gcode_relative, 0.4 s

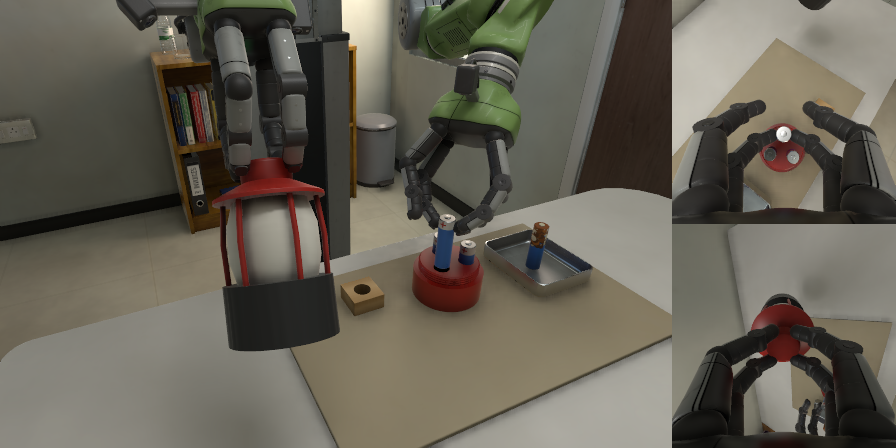R 636 -264 238, 53 -10 -85, -85 3 -53, 10, tips 20 -12 144, 18 14 145, -18 14 145, -18 -16 145. L 613 -66 127, 35 -51 -79, -82 -57 0, 39, tips 18 28 147, 18 -28 147, -18 -14 145, -18 15 145. Base. Camera 966 -344 372, -80 34 -50, 40 92 -2

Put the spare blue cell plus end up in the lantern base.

T1 G91 G1 X0.0 Y0.0 Z0.0 A0.0 B0.0 C0.0 S0.0
T2 G91 G1 X-0.2 Y0.1 Z-8.2 A0.0 B0.0 C0.0 S39.0
